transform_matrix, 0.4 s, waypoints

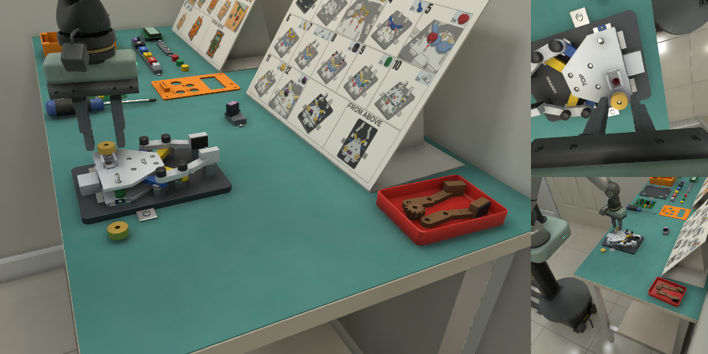R 463 227 61, 0 0 -100, -98 18 0, 31. Camera 410 -401 363, 38 77 -52, 90 -43 3
matrix: -0.184 -0.983 0.002 0.463 -0.983 0.184 -0.003 0.227 0.002 -0.002 -1.000 0.061; gripper: 0.031

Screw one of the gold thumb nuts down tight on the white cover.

matrix: 0.644 -0.765 0.005 0.463 -0.765 -0.644 0.000 0.227 0.003 -0.004 -1.000 0.061
